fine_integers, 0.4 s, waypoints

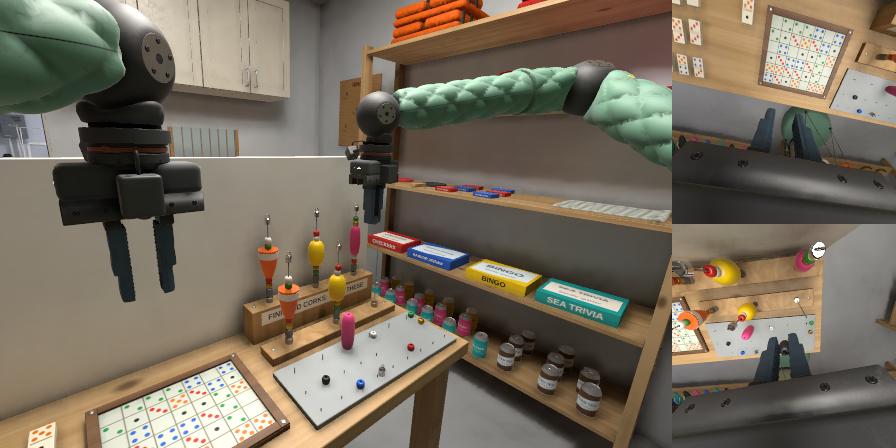R 700 -26 249, 0 0 -100, 17 -99 0, 13. L 568 410 257, 0 0 -100, 5 -100 0, 24. Camera 215 438 401, 77 -58 -25, -60 -80 3
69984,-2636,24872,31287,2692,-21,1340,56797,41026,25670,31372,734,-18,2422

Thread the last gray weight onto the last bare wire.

71846,-6214,24560,31377,816,21,0,56764,41042,25669,31381,727,-17,2422
